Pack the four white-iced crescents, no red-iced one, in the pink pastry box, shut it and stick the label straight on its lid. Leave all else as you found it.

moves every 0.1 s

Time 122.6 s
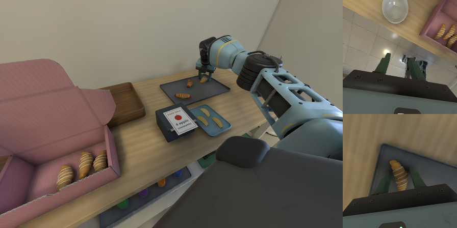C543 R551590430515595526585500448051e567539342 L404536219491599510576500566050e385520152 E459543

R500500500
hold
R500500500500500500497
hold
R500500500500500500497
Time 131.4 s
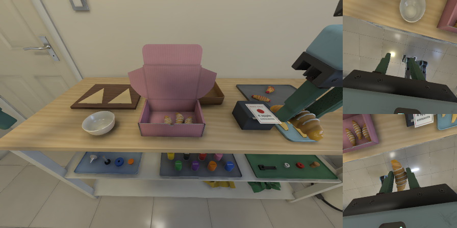C541 R551537291500599514600500498034e619510262 L421536284500599514600500499050e361521247 E501541

R452516534501500500500e463494534
R450520537e460497533
R449522538502500501500e456500533
R449523538e454503531
R449520537502500500500
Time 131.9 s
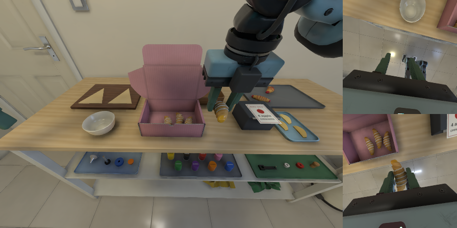C542 R524548310500599516600500498034e597509280 L421537284500599514600500499050e361521247 E501541

R450516537502500500500
R449512538
R448511538502500500500
R449513537
R454518534503500500500
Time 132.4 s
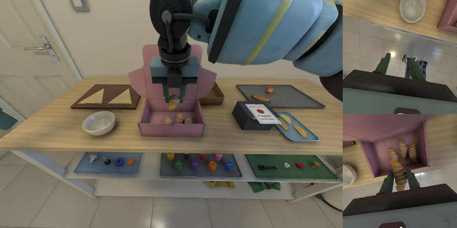C542 R497555329501598517600499498034e567513290 L421537284500599514600500499050e362521247 E501541

R459527531
R465531526502500501500
R479522516
hold
hold
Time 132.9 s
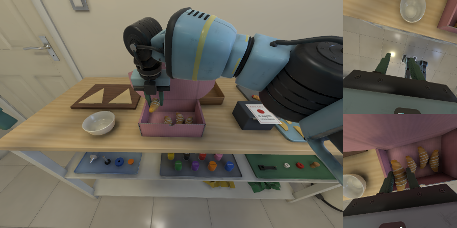C542 R482566339500598520600500498034e550520292 L421537284500599514600500499050e362521247 E501541

hold
R500500501
hold
R500509504
R501526511
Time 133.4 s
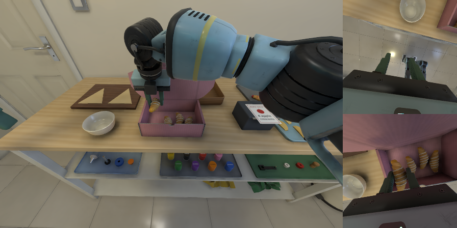C542 R482567340500598520600500498034e550521292 L421537284500599514600500499050e362521247 E501541

R501538515
R500540513
R500536508e498515503
R500533503
R500524500501500500510
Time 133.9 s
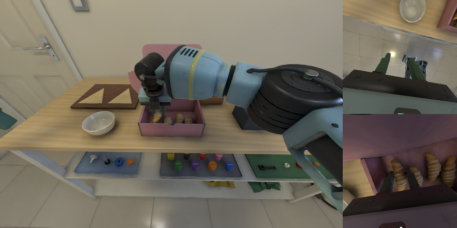C542 R482585345500598520600500498034e549530294 L421537284500599514600500499050e362521247 E501541

R500512500500500500508
hold
hold
hold
hold
R500482496 L510504520496483496496
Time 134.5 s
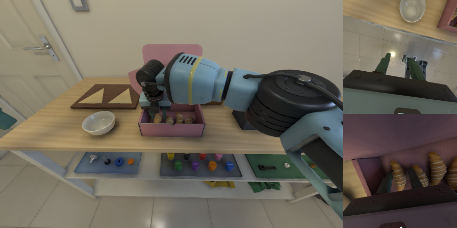C542 R482590345500598520600500498042e549532294 L421537284500599514600500499050e362521247 E501541

R500463491 L520508540491466491500
R503450486 L525511549489458490496
R507447480500501500500 L525510549489458490500e521493529
R519449477498508503500 L525509548490458490497e522493527
R533456477496516506500 L525509549490458490500e523496527
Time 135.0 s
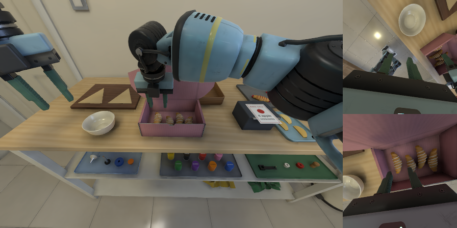C542 R486565337499598519600502494042e556518292 L432541308514599499576490565039e372517263 E501541

R544463478495521508500 L526510550490458490497e523499526
R549466479494522508500 L526509551490457489500e523500524
R549469482494523508500 L525509551490457489497e523501522
R548472488493526510497 L523509551491460490500
R548475497491532513500 L520510551494473493500
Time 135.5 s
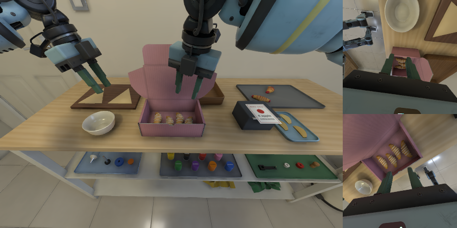C542 R511547327491599512587514453041e583511287 L445546335534594498508499600033e385517276 E501541

R549479506490539515497 L517512550498487497500
R547482512490541515497e537501484 L514513548500496499500
R544484515490540514500e531501484 L512512545
R541485518490540515497e527504486 L507507530501500500497
R539487522491540515500e523505488 L503503513
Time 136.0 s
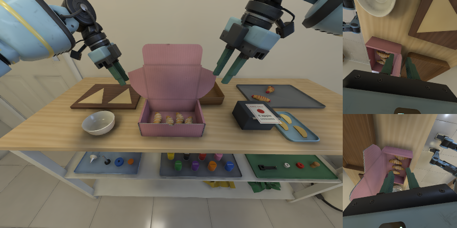C542 R535537334471595508528516405033e602512278 L452552358537593499497502600030e405520289 E501541

R529492529493531512497e509503496
R517499536496518507500
R504507544498508502500
R496512548
R493510535
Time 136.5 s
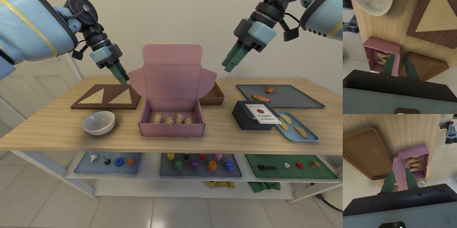C542 R543538354463592511494509401030e595514283 L452552359537593500497501600030e406520289 E501541

R496504515
hold
hold
R492511501496499500500 L505509501500501500497
R486521502491499501497 L510518502501502499500
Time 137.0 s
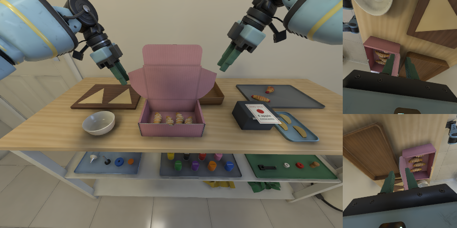C542 R542539358463592511495509401030e589515286 L452552359537593500497501600029e406521290 E501541

R484527502492499500500 L515521502501502499497
R488524502496500500497 L515517501
R493515500 L512509500500500500497
R498505500500500500497 L504503500
hold
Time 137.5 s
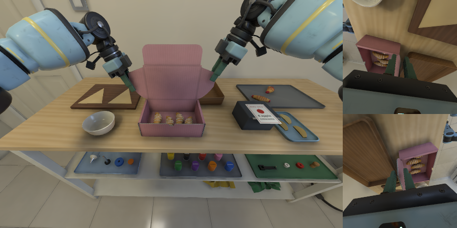C542 R535550359463593502495500400021e585520289 L458560360538593500499500600021e407524291 E501541

R500500500500500500497 L500500500500500500497
hold
R501500500500500500497 L500500500500500500497
hold
R500499500500500500497 L500500500500500500497
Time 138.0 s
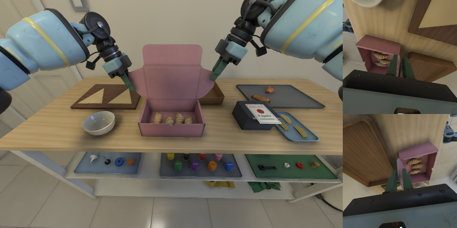C542 R536550359463593502496500400015e585520289 L458560360538593500499500600015e407524291 E501541

hold
R500500500500500500497 L500500500500500500497
hold
R499500500500500500497 L500500500500500500497
hold
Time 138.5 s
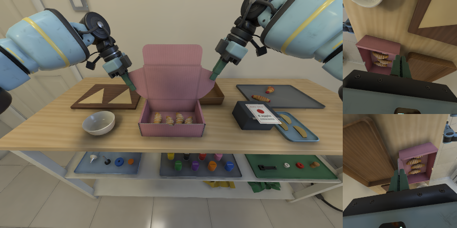C542 R536550359463593501495500400003e585520289 L458560360538593500499500600003e407524291 E501541

hold
R500500500
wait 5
L501500500
hold
hold
R499500497501511501500 L501500494500490501500
R498500493502522501500 L502500490500479501500
R497500490502526501500 L503500487500475500500
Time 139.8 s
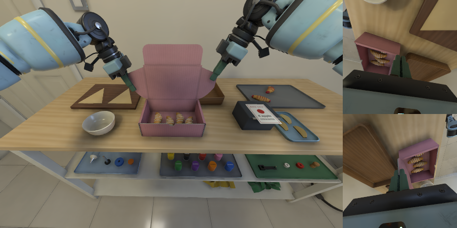C542 R536550357463593508480500402003e591519287 L459560358537593506484500599003e402523288 E501541

R496500490502526501500e523491486 L504500488501474500500e478489487
R495500491502526501500 L505500488501473500500e483487487
R494500490502525501500 L506500488501473500500e488487489
R493500491502525501500 L507500489502474500500
R493501491502526501500 L508500490502474500500
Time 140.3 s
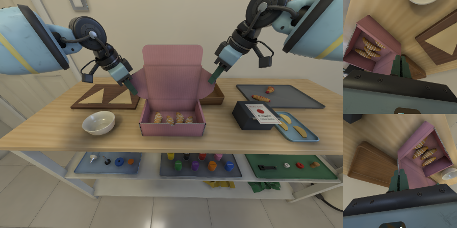C542 R533550352471592527437502422003e600515281 L461560351530592525440498580003e393518282 E501541

R492501491503526501500 L509501490502474499500
R492501492503525501500 L509501491503474499500
R491501492503525501500 L510501492503473499500
R491502493504525501500 L511501493504474498500
R491502493504526502500e491496503 L511502494504474498500e511494504
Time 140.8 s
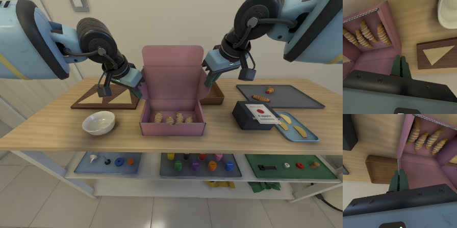C542 R530550348484590541410504456003e600509278 L466561347518590539412497547003e395511280 E501541

R491502494504526503500 L512502494505474498500e515495506
R491503495504525503500e486497506 L512502495505474497500e518493506
R491503495506524503500e486501508 L511502496506475497500e518497507
R492506491512521503500e493503505 L509506495512479496500e511504508
R494511487518515503500e499500501 L507511494518484497500e506506505
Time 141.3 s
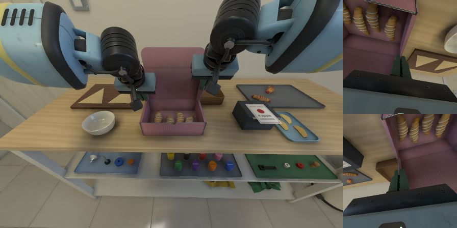C542 R525552344502583556400500504003e594508281 L472563344500583556400501498003e402510284 E501541

R497514485521508502500 L504512493522492498500e502504503
R499516485522503500500 L501513493523498499500
R500516487521501499500 L500513495521500500500
R500515489519500499500 L500513496519500500500
R501512492516497497500 L499510498516503502500
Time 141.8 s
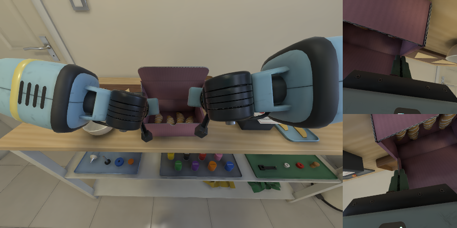C542 R524559337505558581401495510003e596511281 L473569341497559581400505493003e403515286 E501541

R502510494512494495500 L497508498513506504500e500507502
R503507497507494494500 L496506499508507505500
R503506499504495494507 L495507499503507505500
R502504501501497495500 L495506499500504504500
hold
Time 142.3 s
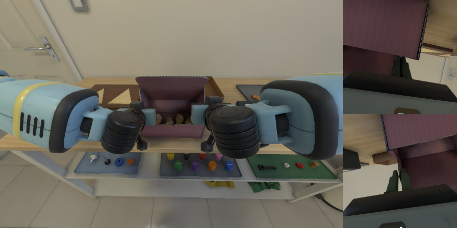C541 R525563334500543590400502499010e598514282 L472571340502543590400499502003e401516286 E501541

hold
R500500501500500500508
hold
R499499498
R498491484500499499500e499489495
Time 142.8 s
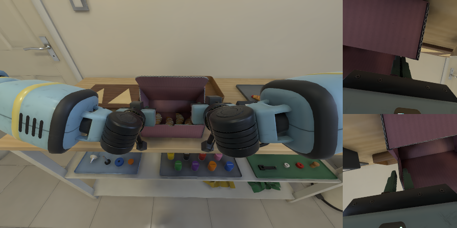C541 R525563334500543590400502499018e598513282 L472571340502543590400499503003e401517286 E501541

R496482469499497497500e502488493
R490474463498489489500e507494493
R485468466497481481503e509496492
R483463473496475474500e511484485
R484460481495472471503e511474477
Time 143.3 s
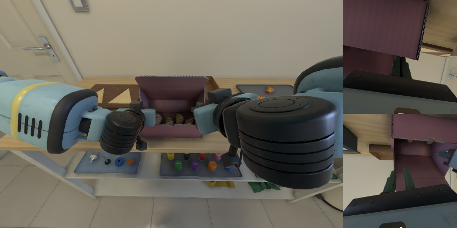C541 R521551318491547588405522479021e601507276 L472571340502543590400499503003e401516286 E501541

R486460488495471471500e510473475
R487463494495471472508e507478479
R486467503496472473500e500490492
R485472510496473473512e491505510
R483477518496474473500e482511521
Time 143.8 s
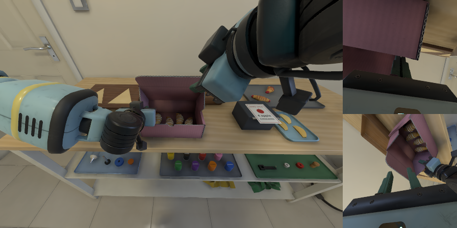C541 R512529316476564573456560433043e602499271 L472571340502543590400499503003e401517286 E501541

R481479525496473473500e472509524
R481486529496474474505e468508523
R482497531497477477500e467511523
R484510531497481481500e470512520
R486521530498486486500
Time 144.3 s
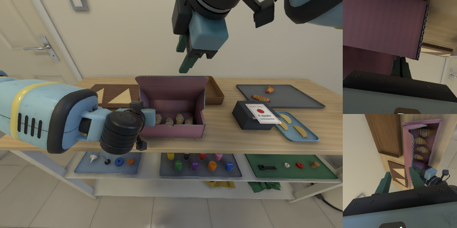C541 R503525330478579557516560422048e586505282 L472571340502543590400499503003e401516286 E501541

R490525520499491490500
R495522501
R498515490501499499500
R500508492
L498506501
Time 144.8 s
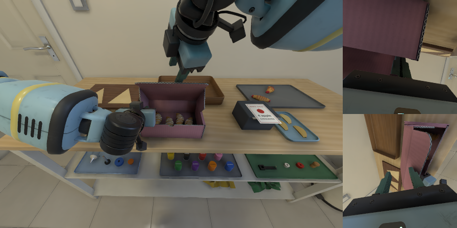C541 R500534333480581555527559424047e584508285 L472571340502542591400499503003e401517286 E501541

hold
hold
R500509495498500500500
R500516491498500499500
R499520490498500499500
